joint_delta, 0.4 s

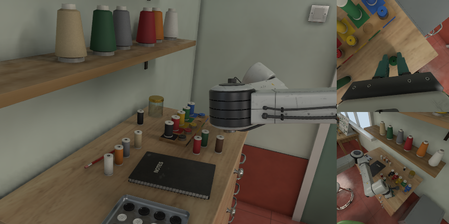R joints 19 83 101 130 127 82 -83, 463 -491 882, 14 -40 -91, -94 -35 1, 25. Torso joints 338. Base. Camera 975 344 1281, -29 -88 -36, -96 29 7

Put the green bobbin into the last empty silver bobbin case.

R499498502500503499500514
